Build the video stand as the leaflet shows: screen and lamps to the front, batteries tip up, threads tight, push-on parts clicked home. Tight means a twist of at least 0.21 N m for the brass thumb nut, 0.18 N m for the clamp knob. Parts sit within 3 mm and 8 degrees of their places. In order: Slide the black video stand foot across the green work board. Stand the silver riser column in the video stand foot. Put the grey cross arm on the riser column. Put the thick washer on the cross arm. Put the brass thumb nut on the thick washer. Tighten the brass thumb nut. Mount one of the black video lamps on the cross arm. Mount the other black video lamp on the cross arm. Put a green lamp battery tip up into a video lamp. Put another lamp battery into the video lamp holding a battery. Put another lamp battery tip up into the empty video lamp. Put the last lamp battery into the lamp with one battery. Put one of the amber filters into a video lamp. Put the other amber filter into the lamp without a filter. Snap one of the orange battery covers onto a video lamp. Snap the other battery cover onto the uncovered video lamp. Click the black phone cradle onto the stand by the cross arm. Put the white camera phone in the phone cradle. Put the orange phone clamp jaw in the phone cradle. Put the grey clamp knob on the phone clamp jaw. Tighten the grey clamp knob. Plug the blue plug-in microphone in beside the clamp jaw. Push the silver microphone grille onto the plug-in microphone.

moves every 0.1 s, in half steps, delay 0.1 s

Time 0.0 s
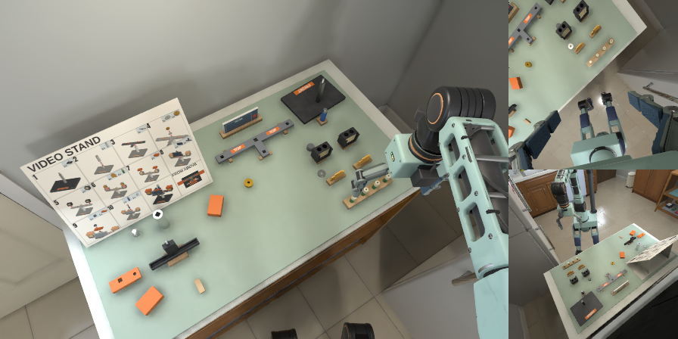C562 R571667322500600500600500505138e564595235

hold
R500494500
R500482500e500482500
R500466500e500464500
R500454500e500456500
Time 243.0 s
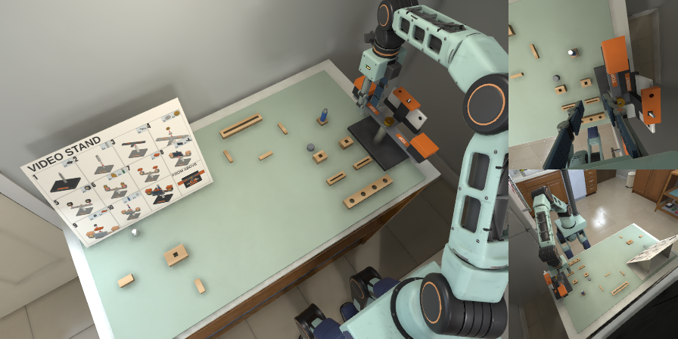C562 R579696405505599490585502552045e596602330

R413576483508500504500
R415582482508500504500
R420580485508500504500
R429580486508498504500
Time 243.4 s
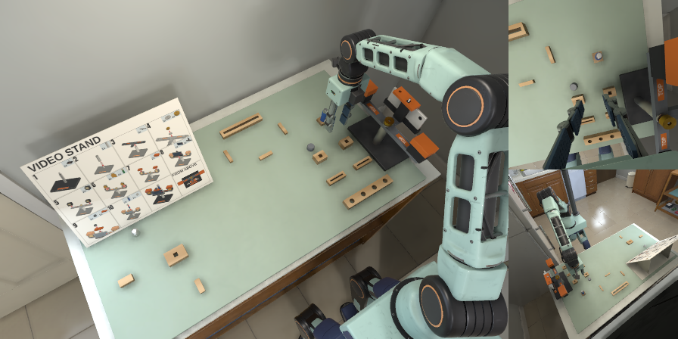C562 R560713401502600495585501552045e588604331

R440574489508498504500
R462556491
R482536495
R493520498
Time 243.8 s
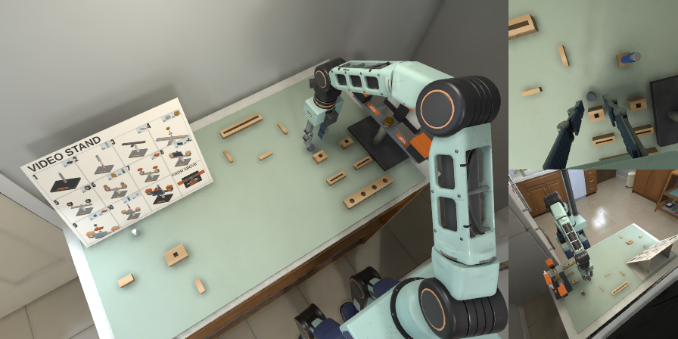C562 R547729398500600499585500553045e581609335

hold
hold
hold
hold
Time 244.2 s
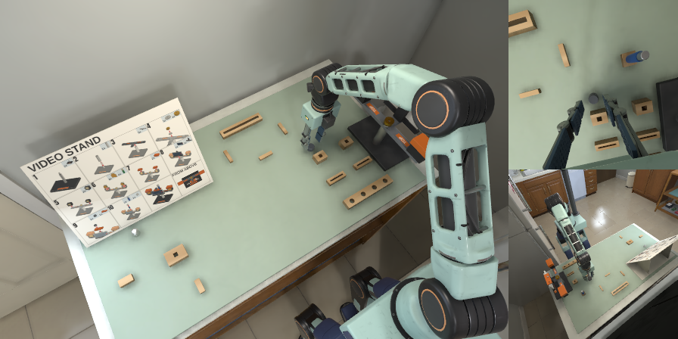C562 R546732398500600499585500553045e580610336

R501514502501500502500
R502530499
R502536499
R500530500
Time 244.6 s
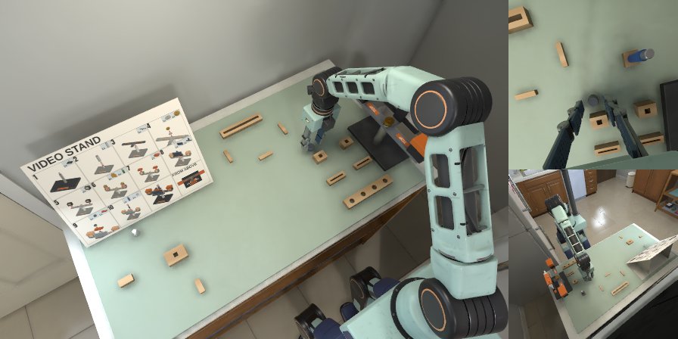C562 R546736398499600499585501553045e581612337

R500518500
hold
hold
R498498501502500499460
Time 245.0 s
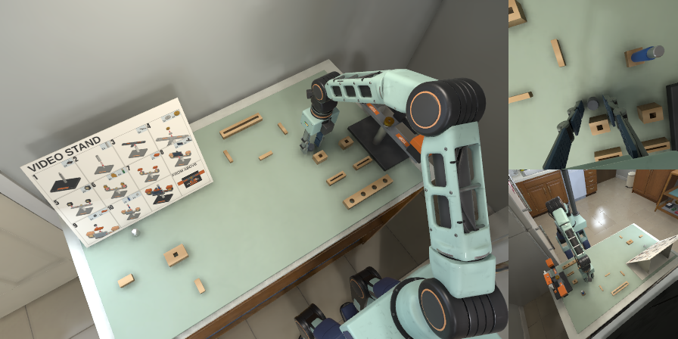C562 R546739398499600500585501553045e580614338

R498500501502500499460
R500500500500500500460
R502500499498500501464
hold
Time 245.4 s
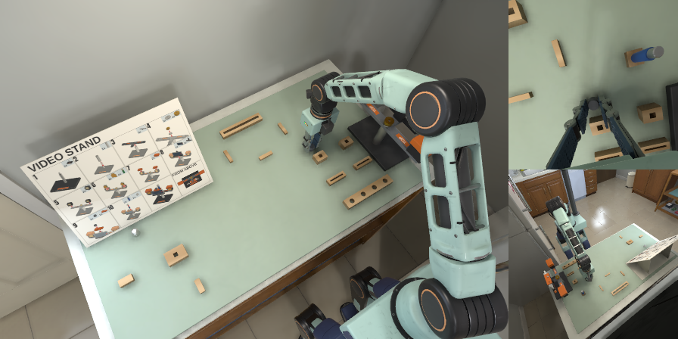C562 R546739398499600500585500553025e580614338

hold
hold
hold
R500484500
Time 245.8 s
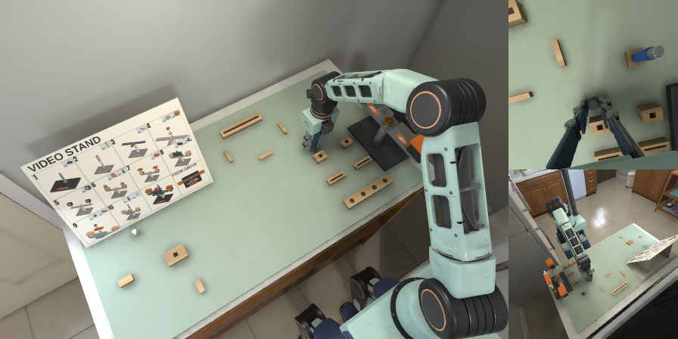C562 R546739398499600500585501553024e580614338

R504466501502496499500e515482489
R520442502500484500500e531470484
R539426505498468501500
R557414509498452501500
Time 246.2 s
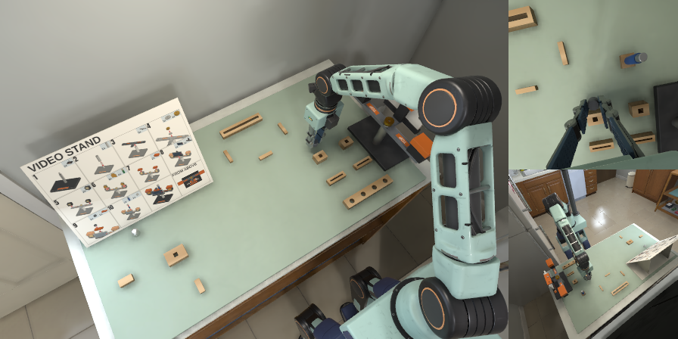C562 R550727399499600500577501563024e586608334

R571414512500442500500
R582416514500434500500
R586420515500428500500
R591422516498424501500
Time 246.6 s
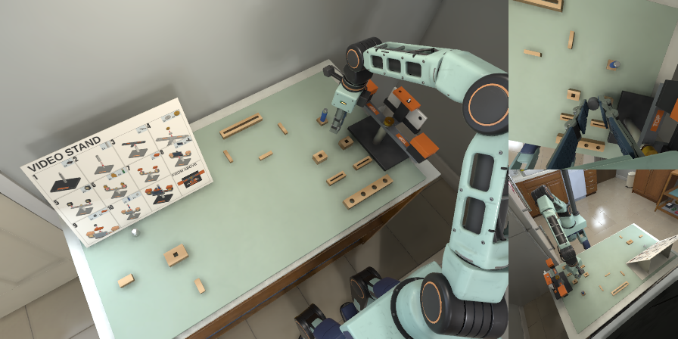C562 R567709401498600500538500592024e599600328

R593426515498422501500
R593432515500422500500
R598432518502418499500
R600436517500416500500
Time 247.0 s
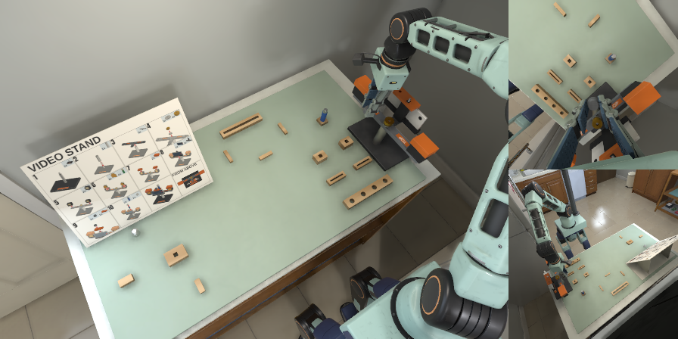C562 R585695404498600500487500599024e609599324

R599442515500416500500
R595456515500422500500e552518499
R584470514500430500500
R555496510500452500500
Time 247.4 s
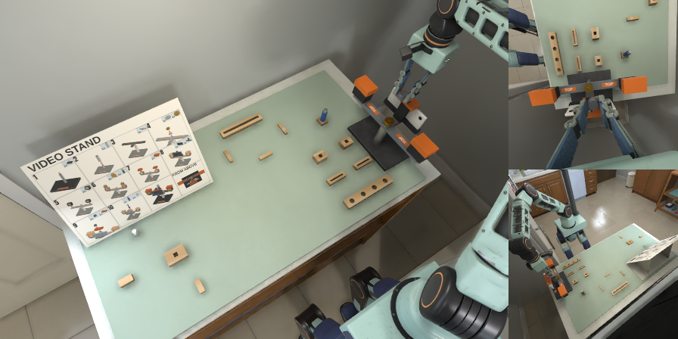C562 R609682408497600499428499569024e623602322

R527514506500474500500
R509514501
R503506501501498497500
hold
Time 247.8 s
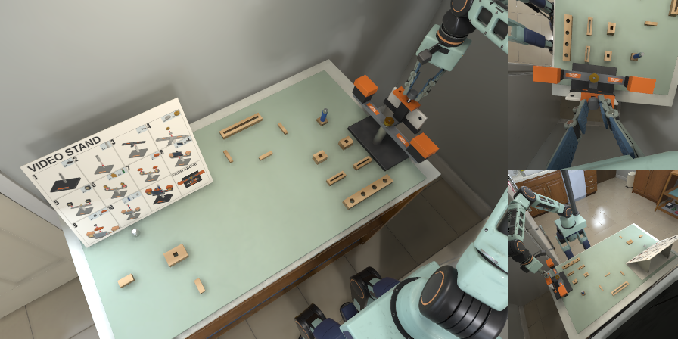C562 R612684409498600499421499561024e625603323

hold
hold
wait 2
R497506499499498503500
R497510497
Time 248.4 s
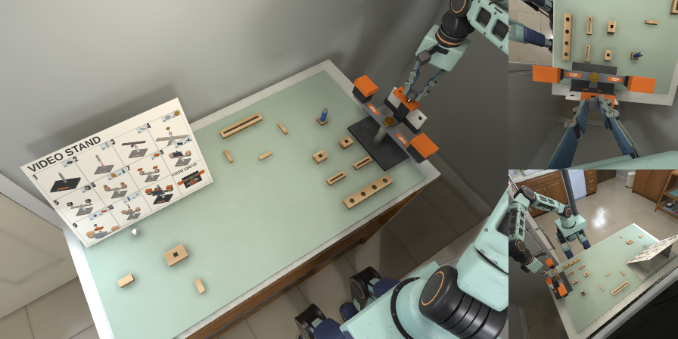C562 R612685409497600499420499560024e625603323

R499512498
R499512498
R500514500
R500514500
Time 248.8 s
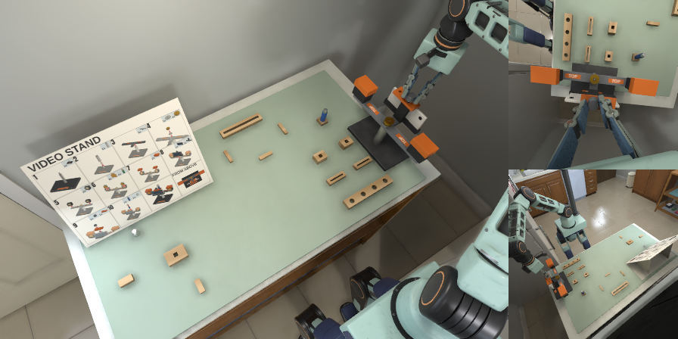C562 R612687408497600498420499560024e625604323

R500508500
hold
hold
hold
R500502500500508500500
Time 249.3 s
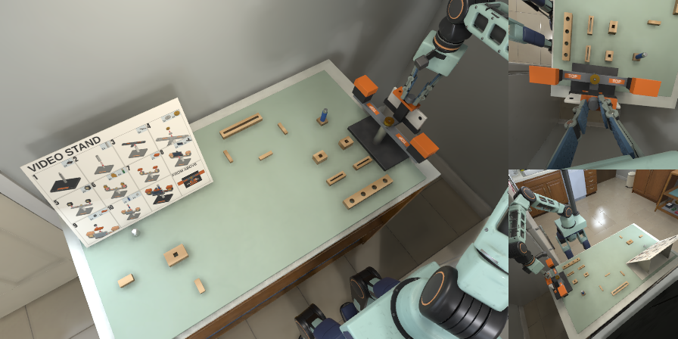C562 R612688408497600498420499560024e626604323

R500502500498548501500
R500502500497592499500
R500502500497610499500
R500502500497614499500
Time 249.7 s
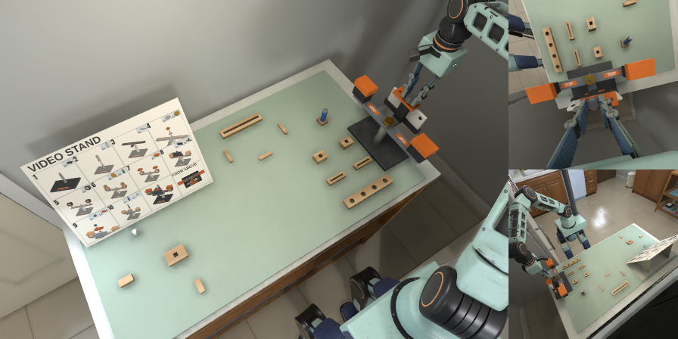C562 R612688408497600498466500594024e622602323

R500502500496614499500
R499502498496616499500e480494502
R499502498495614497500
R499502498495614497500
